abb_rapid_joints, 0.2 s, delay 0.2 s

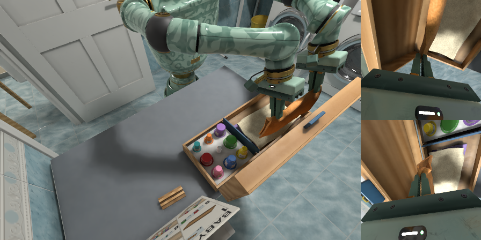R joints 109 12 -102 62 -119 84 -62, 676 -77 996, 37 0 -93, -93 0 -37, 5. L joints 99 16 -84 64 100 -97 -12, 680 110 992, 37 1 -93, -93 -1 -37, 5. Torso joints 285. Base. Camera 790 -471 1422, -52 27 -81, 56 83 -8
T_ROB_R: MoveAbsJ [108.7,11.8,-102.0,62.4,-119.0,84.4,-61.8], vmax, fine, tool0;
T_ROB_R: g_MoveTo 4.5;
T_ROB_L: MoveAbsJ [98.8,16.1,-83.7,64.0,99.7,-97.2,-11.5], vmax, fine, tool0;
T_ROB_L: g_MoveTo 4.5;
Set_torso [284.5];
Set_base [0.0,0.0,0.0];

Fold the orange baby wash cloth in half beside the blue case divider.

T_ROB_R: MoveAbsJ [106.9,11.5,-102.2,61.8,-119.9,82.3,-60.5], vmax, fine, tool0;
T_ROB_R: g_MoveTo 0.0;
T_ROB_L: MoveAbsJ [97.1,15.7,-83.8,63.2,97.2,-94.9,-12.5], vmax, fine, tool0;
T_ROB_L: g_MoveTo 2.3;
